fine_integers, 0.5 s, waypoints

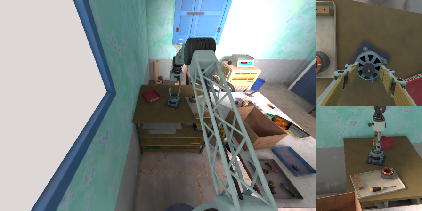R 1057 50 150, -1 0 -100, -4 100 0, 70. Base. Camera 64 211 837, 75 1 -66, 1 -100 0
105727,4976,14981,655,-31356,-4,6975,0,0,0

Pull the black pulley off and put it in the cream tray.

105736,4985,14798,794,-31396,-19,2971,4,-11,1
